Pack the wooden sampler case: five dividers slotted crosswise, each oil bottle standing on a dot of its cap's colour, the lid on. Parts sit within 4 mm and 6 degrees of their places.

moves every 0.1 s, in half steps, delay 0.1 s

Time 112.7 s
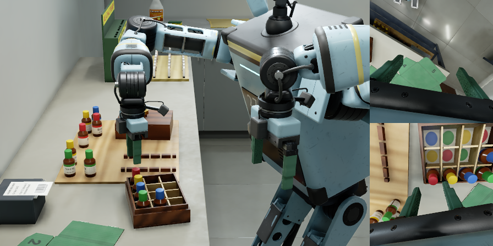C521 R466660590499600500539501408045e468587662 L546620489499600500536500407110e622551485

R442500591
R445500593
R443500593
R442500591
R442500591e519502562
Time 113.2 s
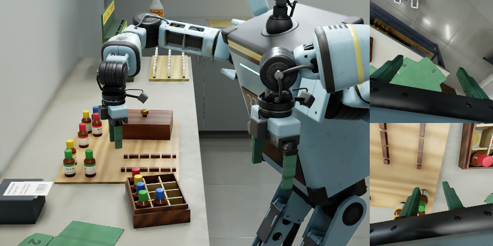C521 R450660616499600501539501408045e471588686 L546620489499600500536500407110e622551485

R442500591500500498500e521502558
R442498591e523506556
R445500593e522510550
R444500591e521510544
R442502591e518508534
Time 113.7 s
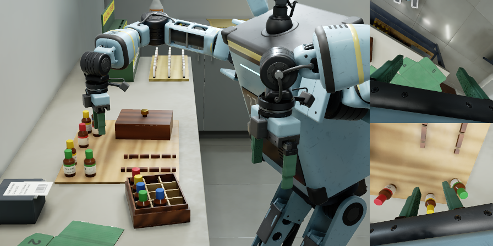C521 R435660642500600500539500408045e477590703 L546620489499600500536500407110e622551485

R442502591e515506528
R444504591e513506523
R449506583
R454504572
R468508552
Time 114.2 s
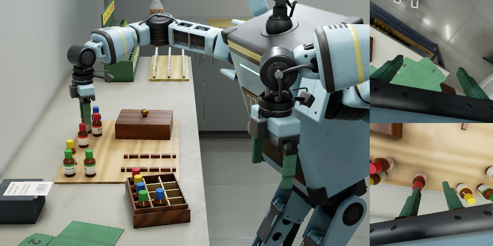C521 R420661666501600500539500408045e481592710 L546620489499600500536500407110e622551485

R481508530
R491506513
hold
hold
R500500498
hold
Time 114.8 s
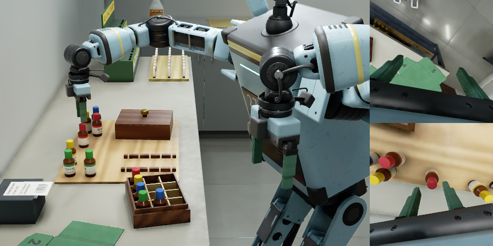C521 R416662672500600500539500408045e481594711 L546620489499600500536500407110e622551485

hold
R500512498
R500524498
R500530500
R500528500
R500524500
